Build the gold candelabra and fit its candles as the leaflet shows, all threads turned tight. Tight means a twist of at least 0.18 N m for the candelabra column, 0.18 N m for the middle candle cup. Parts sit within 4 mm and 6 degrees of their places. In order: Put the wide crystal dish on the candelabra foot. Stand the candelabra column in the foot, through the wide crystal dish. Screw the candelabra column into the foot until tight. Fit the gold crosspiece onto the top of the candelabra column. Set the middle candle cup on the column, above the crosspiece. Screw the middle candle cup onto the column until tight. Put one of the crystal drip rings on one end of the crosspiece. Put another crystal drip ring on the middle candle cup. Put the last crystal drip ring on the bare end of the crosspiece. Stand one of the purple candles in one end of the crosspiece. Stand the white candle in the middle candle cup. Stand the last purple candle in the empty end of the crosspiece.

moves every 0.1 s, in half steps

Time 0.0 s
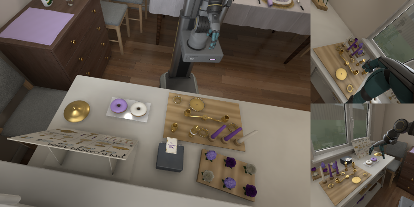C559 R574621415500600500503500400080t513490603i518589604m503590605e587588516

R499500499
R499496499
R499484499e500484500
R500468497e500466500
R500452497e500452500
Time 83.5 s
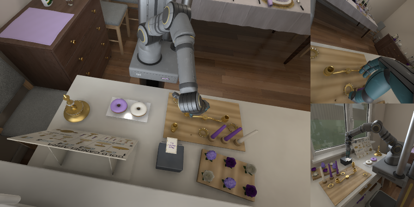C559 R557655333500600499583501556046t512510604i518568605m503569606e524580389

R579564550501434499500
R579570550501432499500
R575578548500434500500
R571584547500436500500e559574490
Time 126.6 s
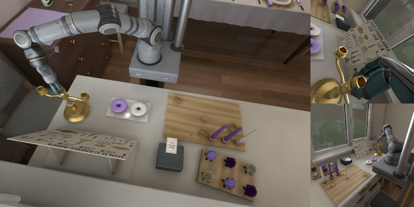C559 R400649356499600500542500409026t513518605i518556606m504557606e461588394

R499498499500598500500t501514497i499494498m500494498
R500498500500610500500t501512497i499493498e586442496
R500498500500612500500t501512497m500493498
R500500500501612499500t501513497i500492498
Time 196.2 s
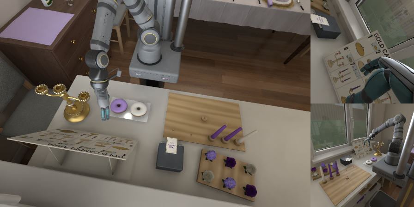C559 R459651329486599498523502403062t513502604i517576606m503576605e472566423

R636522463496452507500
R638520473496452507500
R640518483495452509500
R641516490493452507500
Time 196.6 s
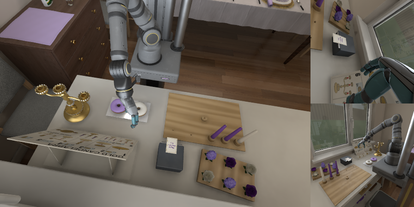C559 R486655324482598491552501415062t513502604i517576606m503576605e473567417

R641516498493452507500
R640514505493454507500
R642512509493456507500
R641508514492456506500
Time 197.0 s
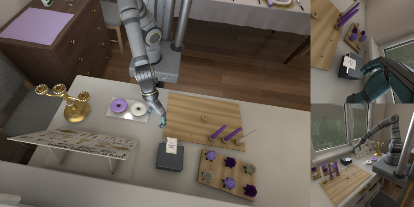C559 R513657325481596480575501434062t513502605i517576606m503576605e477567411

R641506517492456503500
R638504519492458503500
R638504522492460503500
R639500524490462505500
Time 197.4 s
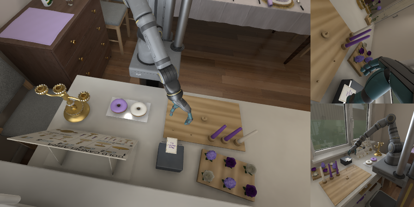C559 R539658328485594470590501457062t513502604i517576606m503576605e484567404

R638498525490464502500
R638496525490464502500
R638496522490466502500
R641496519490468502500
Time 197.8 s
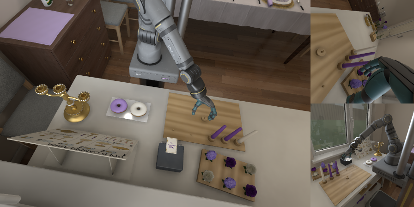C559 R566657332491592462598501478062t513502605i517576606m503576605e496568399

R641496517492470500500
R638498511492474500500
R632502503492476500500
R619510490493478499500
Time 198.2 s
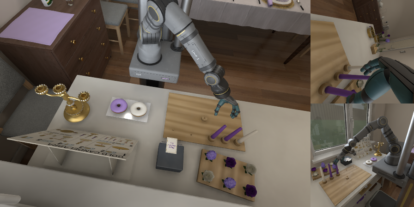C559 R592658333497590456600501495062t513502604i517576606m503576605e511573393

R597518478493482499500
R567526467494486497500
R537530463496490499500
R513526471
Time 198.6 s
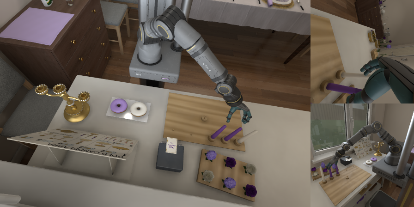C559 R604663327501588453600501504062t512502604i517576606m503576605e519583384

R501514484499498499500
hold
hold
hold
R498510487t500506500i501496500m500494500
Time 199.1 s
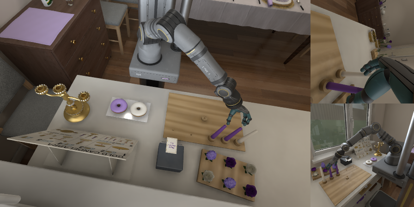C559 R604664326502588453600500504062t512502604i517576606m503576605e519585383

R498522476500500497500t500511500i501491500m500489500
R499530469t500512500i500490500m500488500
R499530469t500511500i500490500m500488500
R499526475t500509500i500490500m500495500
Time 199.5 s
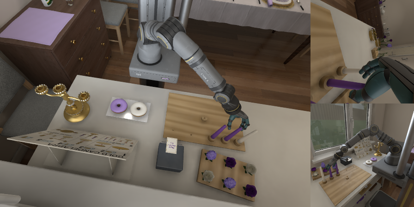C559 R605669321503588453600499504039t513513605i518566606m503564605e520590379

R498520479t500503500i500495500m500495500
R498510487t500503500i500496500
Ri500496499
Rt501509498i500492498m500496499
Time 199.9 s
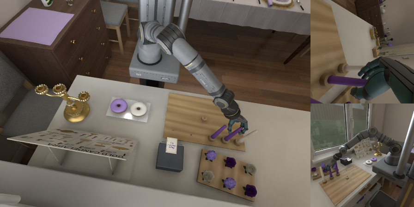C559 R605672318503588453600499504029t513518605i518560606m503559605e520594377

Rt500502500i500498500m500499500
Ri500502500m500501500
Rt500502501i500498501m500496501
Rt500504500i500496500m500495500
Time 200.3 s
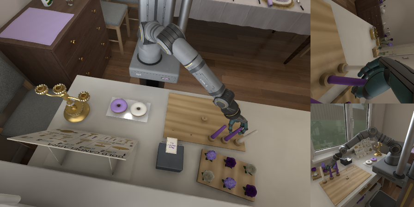C559 R605672318503588453600499504024t513521605i518557605m503558605e520594377

Rt500505500
Rt500505500i500495500m500494500
Rt500505500i500495500m500495500
Rt500504500i500495500m500495500
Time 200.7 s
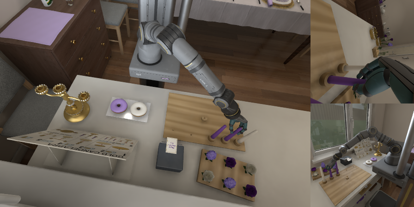C559 R605672318503588453600499504012t513526605i518551606m503551606e520594377

Rt499500500m500499500
Rt500505498i500498499m500498499
Rt501510497i499496498m501497498
Rt501511496i499495498
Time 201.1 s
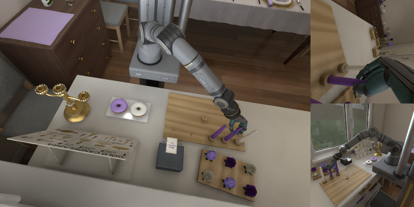C559 R605672318503588453600499504010t513527604i518550605m503550606e520594377

R497490500t501508498i500496499
R497476500
R497462500t500507498
R499456501
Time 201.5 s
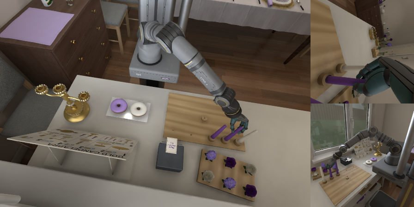C559 R605668318503588453600499504010t513528604i518550605m504550606e519592377

R497450500
R494442497500502500500
R481432491500506500500
R463420481500508500500
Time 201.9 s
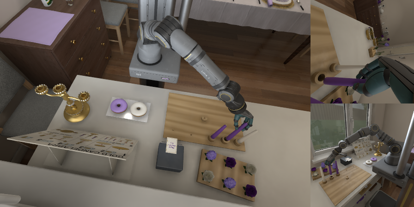C559 R604658318502588453600499503010t513528604i518550605m504550605e517588380

R437420471500510500500
R413428465501510499500
R395442462503512500500
R386454461501512501500t500509497i499495498m500496498
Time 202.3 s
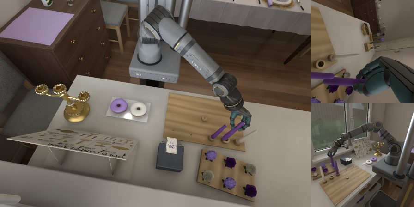C559 R589644312499588453600499496010t513528604i518550605m504550605e507581383

R381464466500512500500t501510497i499494498
R377472470500512500500t501509497
R375476473501514499500t500507498i500496499m500497499
R373478477503514500500
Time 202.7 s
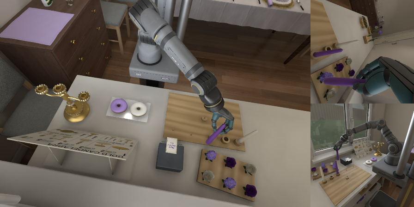C559 R566639306495588454599499488010t513528604i518550605m504550605e494577387

R372478482501514501500
R374478486501514501500
R372480490501516501500
R372480493503516500500e442494539
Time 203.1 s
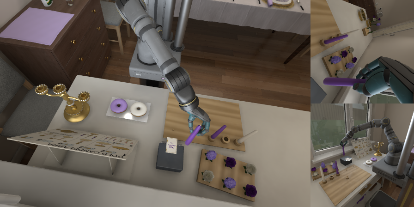C559 R542635303491589455598499478010t513528604i518550605m504551605e482574393

R371480497501516499500
R373480501501516499500
R371478506501516501500
R374478508501516501500
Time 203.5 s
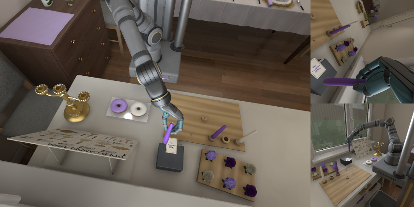C559 R518631303486589457595499468010t513528604i518550605m504551606e472573402

R374478511501516501500
R376478515501518499500
R375478520501518499500
R375478523503518500500
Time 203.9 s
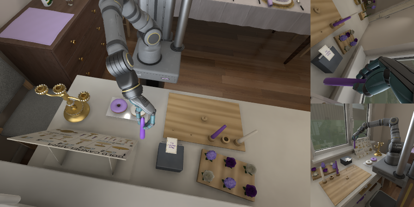C559 R494627306482590459591499458010t513528604i518550605m504551606e466573411

R375478525501518501500
R376476527501518501500
R378476531500518500500
R378476534501518499500
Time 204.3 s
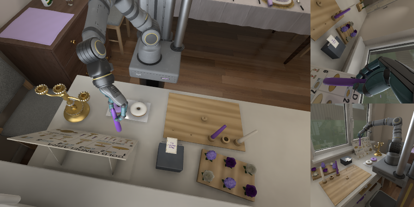C559 R470622312477590462585499447010t513528604i518550605m504551606e462573419

R380478538503518500500
R381478539503518500500
R383480544501518501500
R383480546500518500500
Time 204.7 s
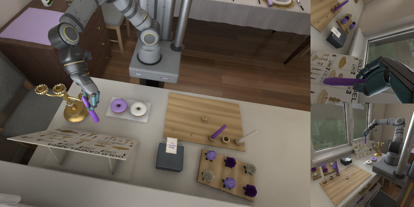C559 R448618319474590466578499438010t513528604i518550605m504551606e460574425

R384480548500518500500
R384482551501518499500
R386484552503518500500
R386486555503518500500
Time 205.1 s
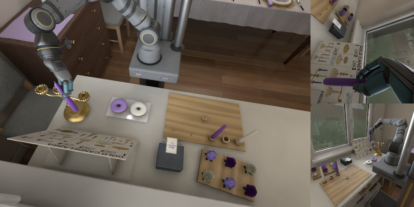C559 R425615329471591470571499429010t513528604i518550605m504551606e456576428

R387488556501518501500
R389492560500518500500
R389496563500518500500
R390500565500518500500
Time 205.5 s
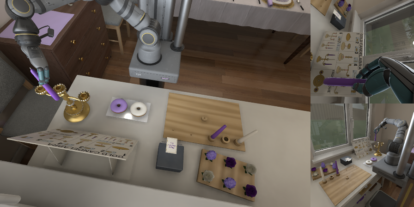C559 R404613341467591473562499421010t513528604i518550605m504551606e452580430

R392504566503516500500
R395510569503516500500
R403520566501514501500
R414528559500514500500t501508498i499494498
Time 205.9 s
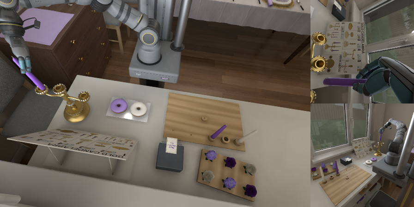C559 R384615354465591478554500416010t513528604i518550605m504551606e447587429

R435536546500510500500t501507498i499495498
R459540530501508501500
R481534515501504501500
R495518506
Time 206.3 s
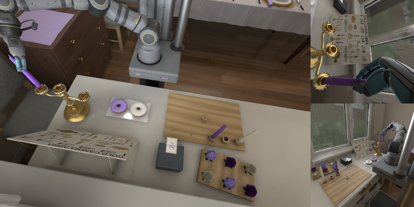C559 R374622361464591480549500413010t513528604i518550605m504550605e443592429

R500506500
hold
hold
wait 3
R503498497
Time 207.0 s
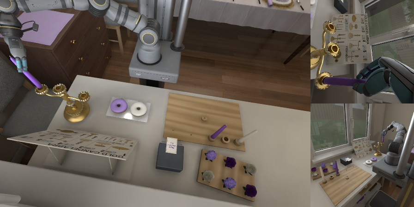C559 R374623362464591480549500413010t513528604i518550605m504550605e443593429

hold
hold
R501500499
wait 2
R501502499499500501500
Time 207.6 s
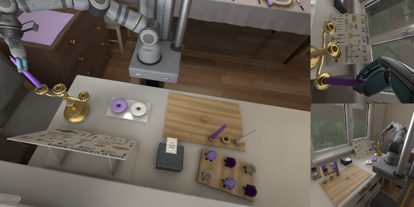C559 R375623361464591480549500413010t513528604i518550605m504550605e444592430

R501504499497500503500
R501506499496500504500
R500506497
hold
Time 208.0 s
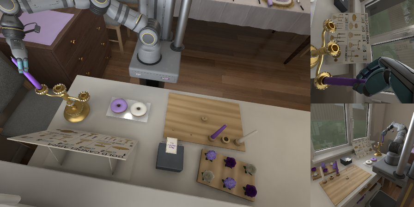C559 R375624361462590478549499413010t514528604i518550605m504550605e444592432

R500504497497500500500
R501508499e496508510
R500512500500500500500e496508510
R500514500
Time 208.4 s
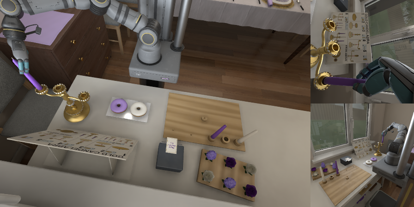C559 R374626361462590477549498413010t514528604i518550605m504550605e443593433

R501512499
R501508499
hold
hold
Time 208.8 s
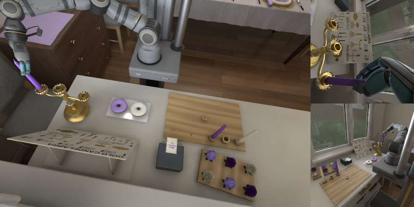C559 R374628361462590477549499413010t514528604i518550605m504550605e443593434

hold
R501506499
R501512499
R501518499
R501518499
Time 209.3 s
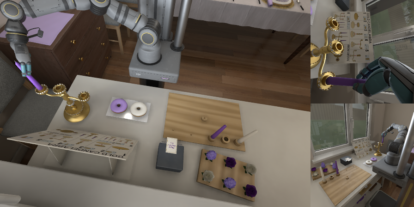C559 R374630361462590477549499413010t514528604i518550605m504550605e443593434

R501516499
R500514500
R501510499
hold
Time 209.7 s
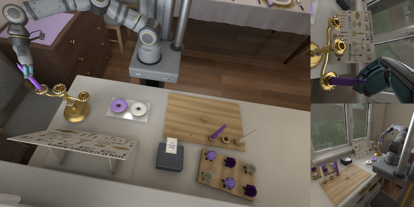C559 R374632361462590477549499413010t513528604i518549605m504550605e443594435

hold
Rt500509497
Rt500510497i500494498m500496498
Rt500505499i500497499m500498499
Rt501500500i499500500m501500500
Rt500499500i500501500m500501500
R499500499t500498500i500502500m500502500
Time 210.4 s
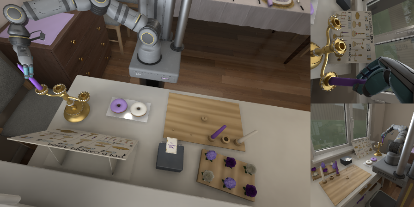C559 R375632361462590477549499413012t513526604i517550605m504551605e443594435

Rt500498500i500502500m500503500
Rt500497500i500503500m500503500
R509490503t500492500i500509500m500509500
R520474511t500491500i500511500m500510500
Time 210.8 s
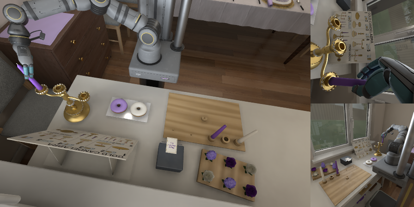C559 R375631362462590477549499413023t513521605i518556605m504557605e443594436

R534460510t500492500
R547456506500498500500i500505500
R560464485500494500500
R576474459500490500500
